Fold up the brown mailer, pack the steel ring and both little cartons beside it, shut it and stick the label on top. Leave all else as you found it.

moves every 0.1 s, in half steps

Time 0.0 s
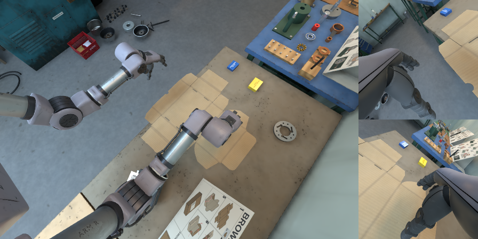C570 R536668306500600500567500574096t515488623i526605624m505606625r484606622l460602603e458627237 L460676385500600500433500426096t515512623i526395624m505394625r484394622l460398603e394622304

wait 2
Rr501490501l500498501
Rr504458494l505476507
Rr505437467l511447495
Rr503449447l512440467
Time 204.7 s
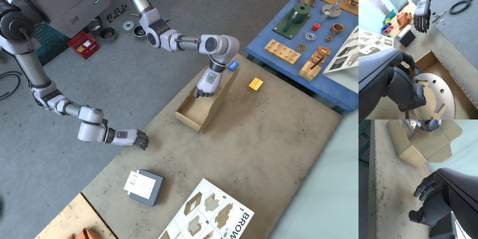C570 R444688293533591477593471521032t515524624i523570625m505570625r487571622l467572610e339662341 L517668345499600500557500582009t516469609i522435610m505455563r488458556l472460551e469637405

L498596502
L500588500
L502564498
L502536500
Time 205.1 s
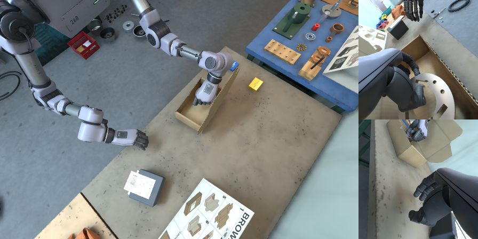C570 R444688293533591477593471521032t515524624i523570625m505570625r487571622l467572610e339662341 L517686345499600500557501582009t516469609i522435610m505455563r488458556l472460551e468640407

L502522500
L500524500
L500522500
L502522500
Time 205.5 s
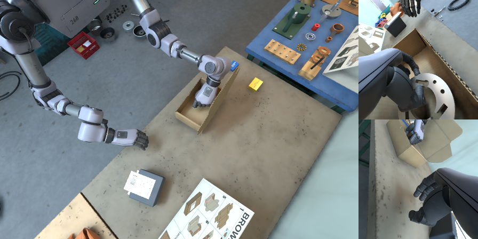C570 R444688293533591477593471521032t515524624i523570625m505570625r487571622l467572610e339662341 L517693345499600500557501582009t516469609i522435610m505455563r488458556l472460551e468640407

L502522500
L502520500
L500512500
hold
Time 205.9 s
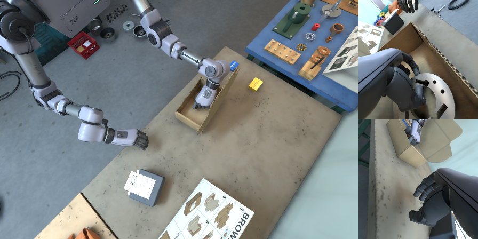C570 R444688293533591477593471521032t515524624i523570625m505570625r487571622l467572610e339662341 L517698345499600500557501582009t516469609i522435610m505455563r488458556l472460551e469640407

hold
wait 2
L502496498
hold
L501496496500500498500
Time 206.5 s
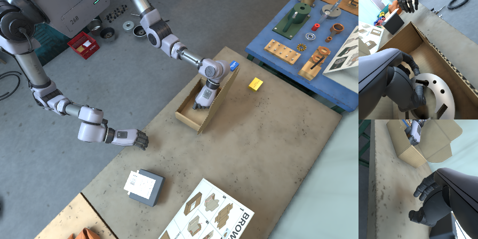C570 R444688293533591477593471521032t515524624i523570625m505570625r487571622l467572610e339662341 L517698345499600500557501582009t516469609i522435610m505455563r488458556l472460551e469640407

hold
hold
hold
L502500500t503488494i499511495
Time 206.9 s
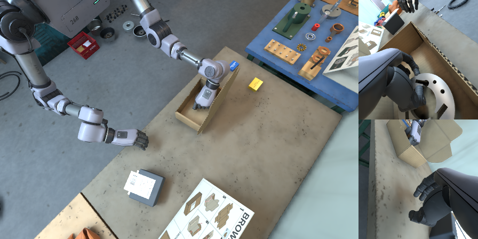C570 R444688293533591477593471521032t515524624i523570625m505570625r487571622l467572610e339662341 L517698344500600499557501582009t516469609i522435610m505455563r488458556l472460551e469640407

Lt501500500i500501500
Lt500501500i500499500
hold
L500498500t500501499i500499499
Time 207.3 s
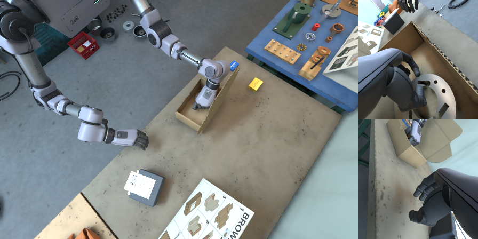C570 R444688293533591477593471521032t515524624i523570625m505570625r487571622l467572610e339662341 L517698344500600500557500582011t516471609i523434610m505455563r488458556l472460551e469640407

Li500499500
Lt500505500i501495500m500500501
Lt500509500i501493500m500501505r500502505l500501504
Lm500501506r500501505l501503505
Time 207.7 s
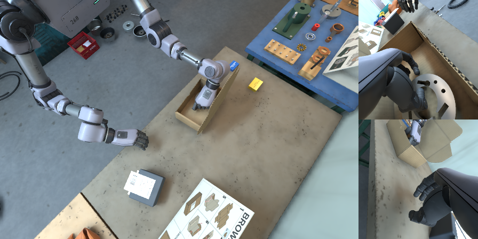C570 R444688293533591477593471521032t515524624i523570625m505570625r487571622l467572610e339662341 L517698344500600500557500582020t516477608i523428610m505456566r488459558l472461553e469640407

Li500498500m500500506r500501505l501502506
Lt500501500m500500506r500501506l500501505
Lm500501505
Ll500500502
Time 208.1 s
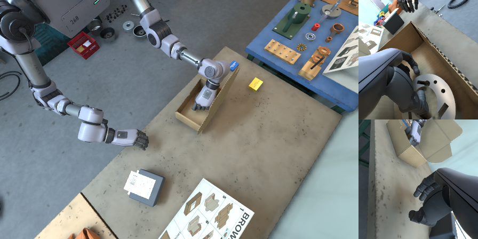C570 R444688293533591477593471521032t515524624i523570625m505570625r487571622l467572610e339662341 L517698344500600500557500582023t516480608i523427610m505456572r489460564l473462558e469640407

Lm500500502
Lm500500501r500500501
hold
L500494500
L500482502
L500474500
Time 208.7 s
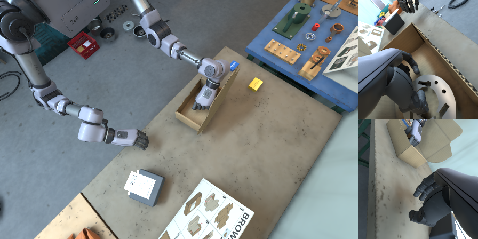C570 R444688293533591477593471521032t515524624i523570625m505570625r487571622l467572610e339662341 L517697344500600500557500582022t516480608i523427610m505457574r489460566l473463559e468640407

L500472500
L500460500
L500438500
L500424500
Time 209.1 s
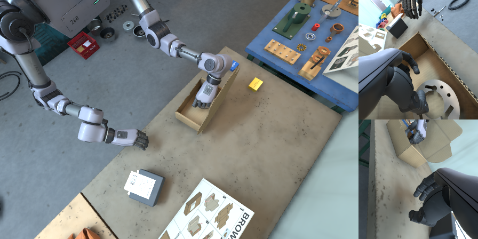C570 R444688293533591477593471521032t515524624i523570625m505570625r487571622l467572610e339662340 L517686344500600500557500582022t516480608i523427610m505457574r489460566l473463559e468640407

L500420500
L500438500
L500472500
L500494500
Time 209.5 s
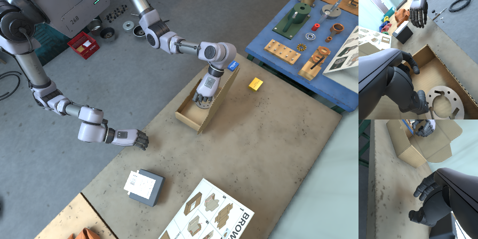C570 R444688293533591477593471521032t515524624i523570625m505570625r487571622l467572610e339662340 L517674345500600500557500582022t516480608i523427610m505457574r489460566l473463559e468639405

hold
hold
Lt500500501i500499502m500500501
Lt499505507i500492509m500499511
Lt499516515i501480515m500486535
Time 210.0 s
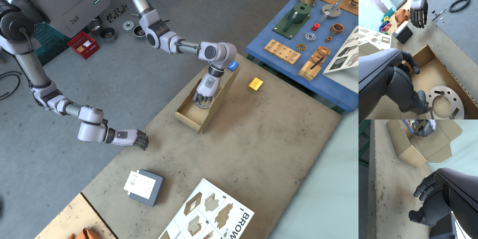C570 R444688293533591477593471521032t515524624i523570625m505570625r487571622l467572610e339662341 L517674345500600500557500582025t516481611i523425614m505457577r489460566l473463559e468639405

Lt499527514i502474512m500463547
Lt500525507i502479505m500443537
Lm500451516
Lt501507499i500495499m500471502
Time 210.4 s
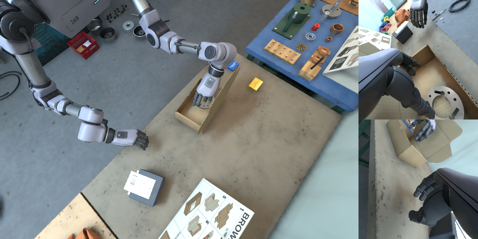C570 R444688293533591477593471521032t515524624i523570625m505570625r487571622l467572610e339662341 L517674345500600500557500582088t515508624i526397625m505412626r489460566l473463559e468639405

hold
hold
L512498527500484500500t500494501i500504501m500504500
L526494555500470500500t500490501i499508501m500508499
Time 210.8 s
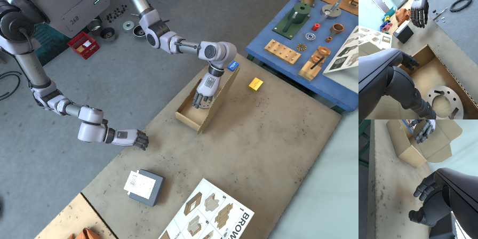C570 R444687292533591477593471521032t515524624i523570625m505570625r487571622l467572610e339662341 L518674346500600500554500584096t515510624i526395625m505395626r489460566l473463559e468640407

L532494570500464500500t500489501i499511501m500510500
L533494566500466500500t500490500i499511500m500510500
L535492562500466500500t499490500i499510500m500511500
L537492562500464502500t499490500i499510500m500511500
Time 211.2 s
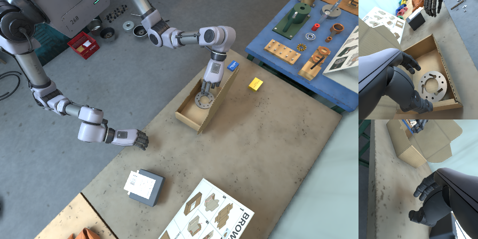C570 R444688293533591477593471521032t515524624i523570625m505570625r487571622l467572610e339662340 L524672359500600500533500594075t516498625i525408626m505406625r489460566l473463559e468648418

L537492562500464502500t500494500i500504500m500505500
L536492560500464500500t500496500i500504500m500505500
L540490557500464500500t500497500i500501500m500502500
L540492557500466500500t501487499i500507500m500507499r500500498l500500499
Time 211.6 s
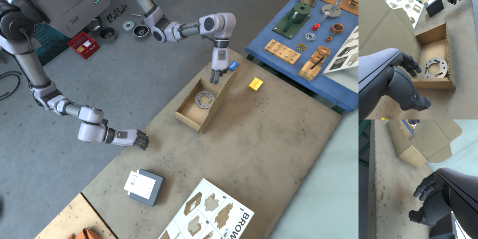C570 R444688293533591477593471521032t515524624i523570625m505570625r487571622l467572610e339662340 L533670374500600500502500600059t515490624i524416626m505416625r489460566l473463559e471653430

L542492557500466500500t500499500i500501500m500502500r500499500l500500501
L544492557502464500500r500500501
L546492554502466500500r500500501l500500501
L550492554500464500500t500503500
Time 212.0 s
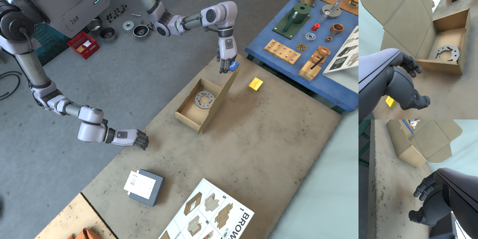C570 R444688293533591477593471521032t515524624i523570625m505570625r487571622l467572610e339662340 L543668386499600500476500597055t515488624i524417626m505418625r489460566l473463560e474654442

L554494553500464500500
L555496551500466498500
L560498553500464498500
L559502551500464500500
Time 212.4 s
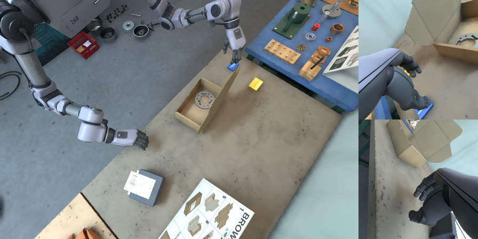C570 R444688293534591477593471521032t515524624i523570625m505570625r487571622l467572610e339662340 L555667398500600500451500587056t515489624i524417626m505418625r489460566l473463560e478652451

L565506552500464500500
L571512551502466500500
L578520552502466498500
L573524547500468498500
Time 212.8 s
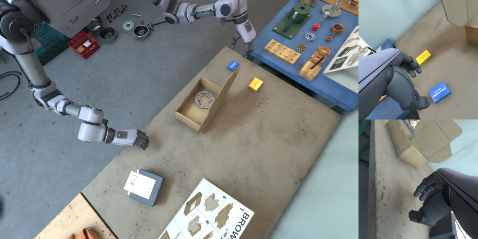C570 R444688293534591477593471521032t515524624i523570625m505570625r487571622l467572610e339662340 L570670409499600500430500572056t515489624i524417626m505418625r489460566l473463560e484648455

L546516530500480498500
hold
hold
L498502498
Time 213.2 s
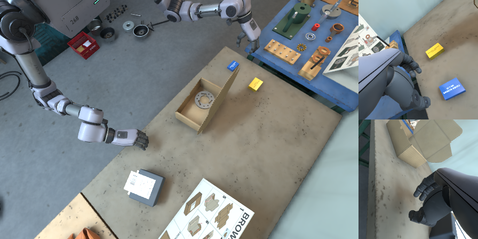C570 R444688293533591477593471521032t515524624i523570625m505570625r487571622l467572610e339662341 L576672413500600499424500565056t515489624i524417626m505418625r489460566l473463560e486646456

hold
hold
B496498497
B487492489
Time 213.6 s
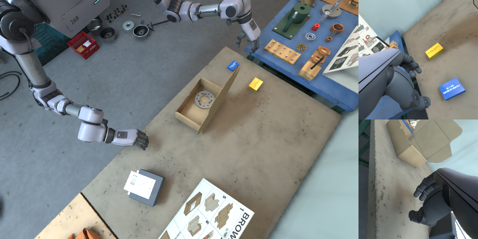C570 R443687293534591477593471521032t515524624i523570625m505570625r487571622l467572610e338662341 L576672413500600500424500565056t515489624i524417626m505418625r489460566l473463560e485646456

B478487481
B476485480
B485491488
hold
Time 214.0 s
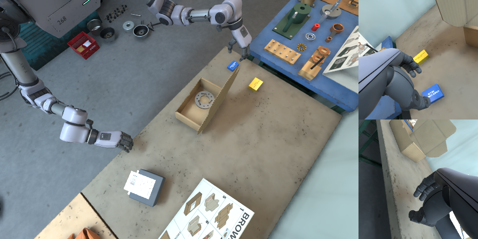C570 R425688290532592476594472516032t515524624i523570625m505570625r487571622l467572610e324662344 L563673404499600500428500569056t515489624i524417626m505418625r489460566l473463560e477647451

hold
hold
hold
hold
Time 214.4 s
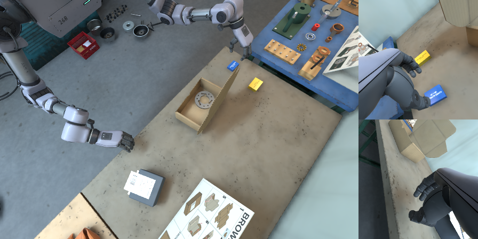C570 R427688291532591476594471517032t515524624i523570625m505570625r487571622l467572610e325662344 L565672404500600500428500569056t515489624i524417626m505418625r489460566l473463560e477646452

hold
L502534500
L500572500
L498588500
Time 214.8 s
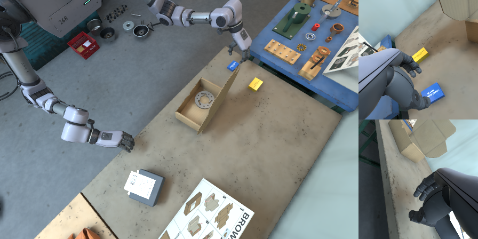C570 R427688291532591476594471517032t515524624i523570625m505570625r487571622l467572610e325662344 L565680404500600500428500569056t515489624i524417626m505418625r489460566l473463560e476648451

L500580502
L502560502
L502538500
L500526500
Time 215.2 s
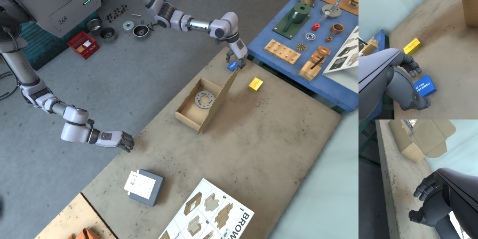C570 R427688291532591476594471516032t515524624i523570625m505570625r487571622l467572610e325662344 L565692405500600500428500569056t515489624i524417626m505418625r489460566l473463560e474649450

L500522500
L500514500
L500504500
hold
hold
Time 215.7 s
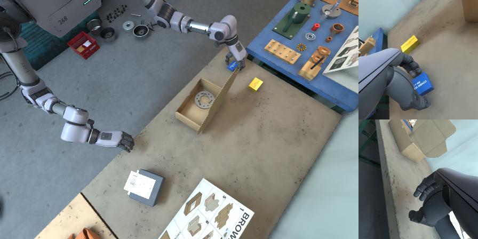C570 R427688291532591476594471516032t515524624i523570625m505570625r487571622l467572610e325662344 L565696405500600500428500569056t515489624i524417626m505418625r489460566l473463560e473650450

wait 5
Lt500496500i500503500m500504500
Lt500495500i500505500m500505500
Lt500495500m500505500
Lt500496500i500505500m500505500
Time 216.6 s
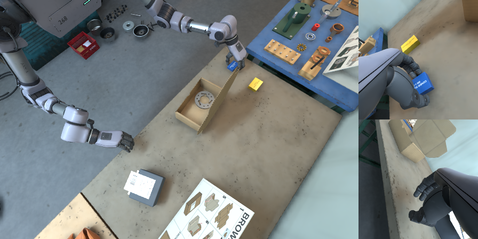C570 R427688291532591476594471517032t515524624i523570625m505570625r487571622l467572610e325662344 L565696405500600500428500569047t515484624i523422626m505423625r489460566l473463560e473650450

Lt500496500i500505500m500505500
Lt500496500i499505500m500505500
Lt500496500i499506500m500505500
Lt500496500i499506500m500505500
